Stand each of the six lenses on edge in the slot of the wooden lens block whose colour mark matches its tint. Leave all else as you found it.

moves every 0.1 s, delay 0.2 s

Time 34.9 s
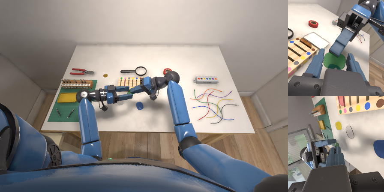C559 R486655352413550502550587499002e551644275 L485654351592527530535480409057e451653257

R501498501 L499500500
R504492507 L495499498
R505486514501501498500 L490498496
R500485522504503490500 L485498494
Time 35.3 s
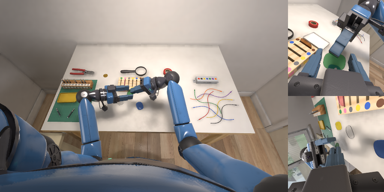C559 R486655353413550502550587498002e551644276 L485654351592527530535480409065e451653257

R492487527507505482500 L481499492500500501511
R486490527508506478500 L478503489498499503500
R485494524509507477500 L478507488496497505500
R484498522510508477500 L481510488495496507500
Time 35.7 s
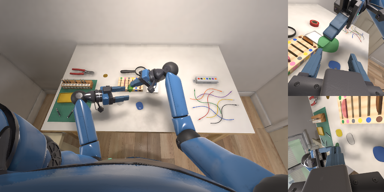C559 R484649363424564510565576501002e545638285 L477654348591528530536480409066e451653256

R484500522510508476500 L485511488495496509500
R483503522510507476500 L488512488495496509500
R481506522510507477500 L489513490495495509500
R478513523509507478500 L490514491494495509500
